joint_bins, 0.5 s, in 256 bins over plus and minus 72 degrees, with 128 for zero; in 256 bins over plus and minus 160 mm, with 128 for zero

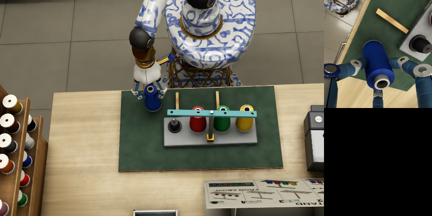R joints 48 5 15 127 9 39 -40, 383 -184 1002, 20 1 -98, 98 0 20, 40, tips 0 -30 146, 25 14 146, -22 13 146. Torso joints 541. Base. Camera 1106 -53 2401, -43 -6 -90, 1 100 -7

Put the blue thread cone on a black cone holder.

119 124 134 110 123 148 149 46 128 128 128 128 128 128 128 128 128 128 128 128 128
